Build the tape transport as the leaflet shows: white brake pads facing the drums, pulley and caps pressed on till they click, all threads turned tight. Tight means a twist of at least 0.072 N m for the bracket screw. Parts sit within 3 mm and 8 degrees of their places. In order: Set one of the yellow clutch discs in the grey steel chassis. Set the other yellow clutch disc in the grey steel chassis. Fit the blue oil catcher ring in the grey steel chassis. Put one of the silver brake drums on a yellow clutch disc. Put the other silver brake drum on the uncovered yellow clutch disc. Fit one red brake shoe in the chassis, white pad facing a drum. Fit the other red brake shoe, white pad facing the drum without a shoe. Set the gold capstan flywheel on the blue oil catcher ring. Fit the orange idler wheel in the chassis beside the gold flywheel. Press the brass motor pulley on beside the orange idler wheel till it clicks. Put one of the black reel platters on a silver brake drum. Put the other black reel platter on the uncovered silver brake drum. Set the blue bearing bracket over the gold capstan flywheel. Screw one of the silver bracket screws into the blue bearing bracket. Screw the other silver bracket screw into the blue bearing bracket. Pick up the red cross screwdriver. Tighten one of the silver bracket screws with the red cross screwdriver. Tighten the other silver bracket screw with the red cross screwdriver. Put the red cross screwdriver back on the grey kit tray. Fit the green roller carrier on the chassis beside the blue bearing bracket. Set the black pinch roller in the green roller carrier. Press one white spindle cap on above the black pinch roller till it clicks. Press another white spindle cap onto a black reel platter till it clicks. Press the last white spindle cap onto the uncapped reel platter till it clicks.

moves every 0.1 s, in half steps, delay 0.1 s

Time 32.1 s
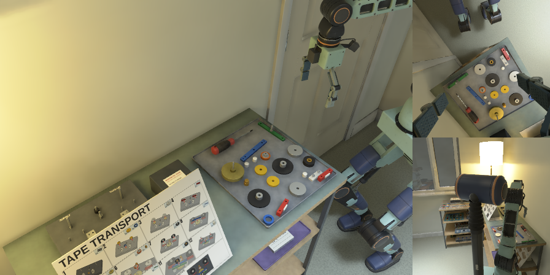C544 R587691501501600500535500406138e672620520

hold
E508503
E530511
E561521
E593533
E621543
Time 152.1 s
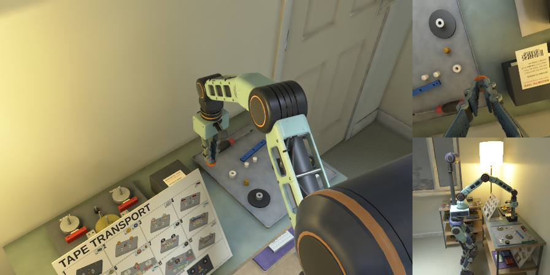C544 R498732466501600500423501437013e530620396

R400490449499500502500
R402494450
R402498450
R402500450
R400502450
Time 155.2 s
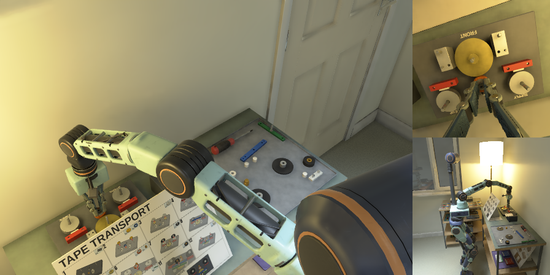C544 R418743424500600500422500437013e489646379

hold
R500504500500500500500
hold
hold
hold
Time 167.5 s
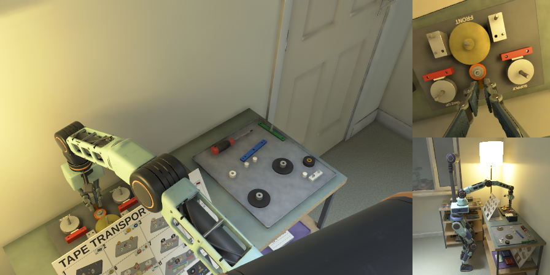C544 R413743429500600501423500437013e476649373

R500542500
hold
hold
R500530500
R500518500
R500508500
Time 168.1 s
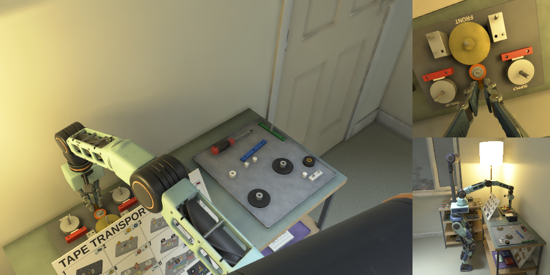C544 R413743429500600500423500437013e476648373

R500500500
R500496500
R500494500
hold
hold
R500496500500500500510
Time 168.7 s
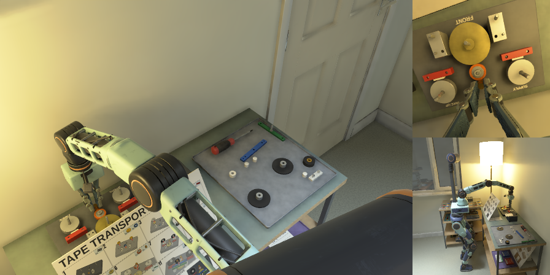C544 R413743429500600500423500437013e476648373

R500498500500500500509
hold
hold
hold
hold
hold
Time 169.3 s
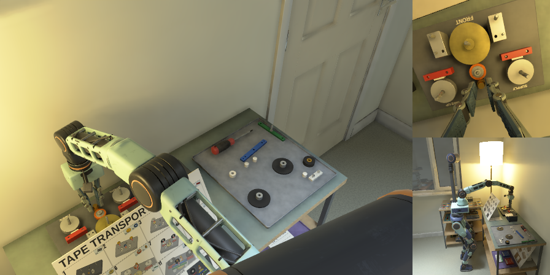C544 R413743429500600500423500437022e476648373

hold
R502484501
R512466503500500500510
R540458514
R571462528
R589474537
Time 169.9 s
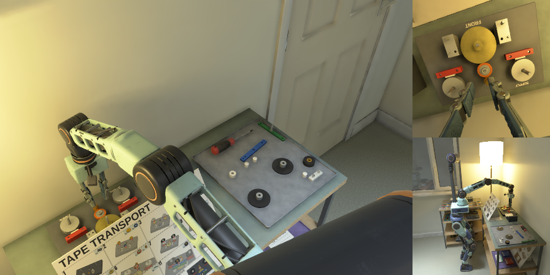C544 R422735433500600500423500437032e482639374

R595486537
R598494536500500500500
R599496539
R597498538
R597500538
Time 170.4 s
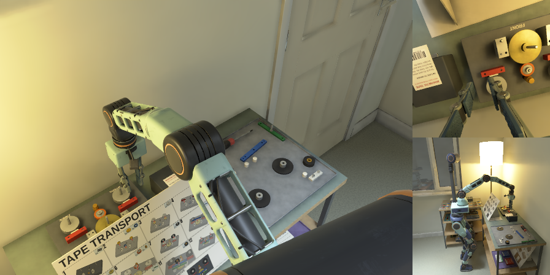C544 R448733443499600500423500437032e496628378

R600500537
R600500537
R597498538
R599500535
R600500531
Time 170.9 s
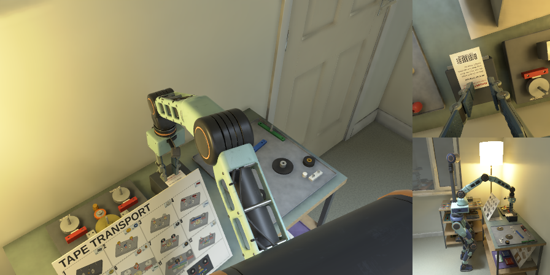C544 R475733454499600500423499437032e510625382

R603500526
R602500514
R605502502
R604508489
R601516481
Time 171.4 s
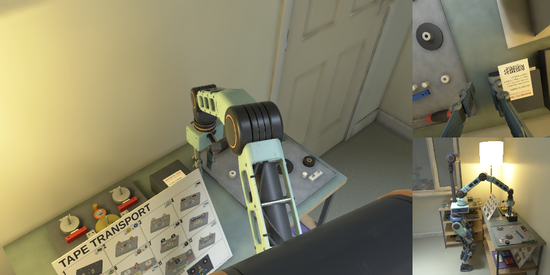C544 R503733457499600500423499437032e524620383

R599524475
R597530476
R597534476
R594536477
R584534480
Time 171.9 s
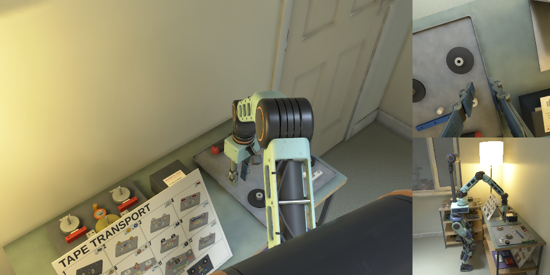C544 R530742451499600500423499437032e536617382

R573532481
R550526488
R532520493
R514512498
hold
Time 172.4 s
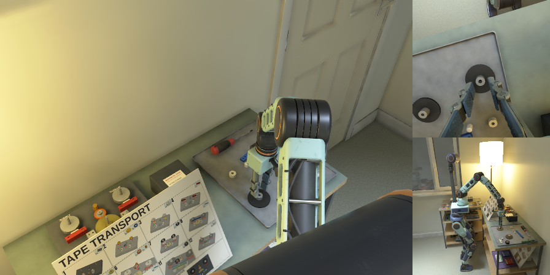C544 R543748448499600500423499437032e543618383

hold
hold
R498508499
R498518499
R498526499499500497500
R499526502
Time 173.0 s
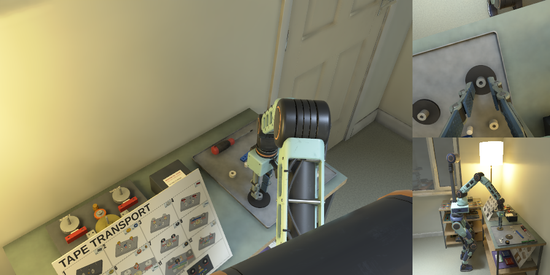C544 R542751448500600500422500437032e542620384

R499520502
R500514500
hold
hold
R500500500500500500483
